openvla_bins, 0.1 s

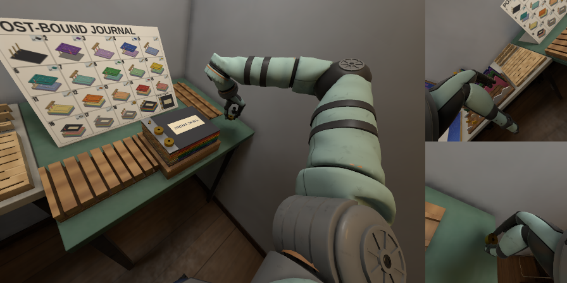R 72 -96 602, -22 69 69, 95 -1 31, 10, tips 13 24 104, 12 55 105, 6 37 54. L -414 114 9, -22 69 69, 66 63 -41, 81, tips 13 10 103, 18 -89 104, 3 -90 105. Base. Head -44 32. Camera 410, 22 -69 -69

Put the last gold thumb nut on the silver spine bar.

116 125 113 134 107 107 0 128 128 128 128 128 128 128 128 128 128 128 128 128 128 128 255 128 128 128 128 128 128 128 128 128 128 128 128 128 128
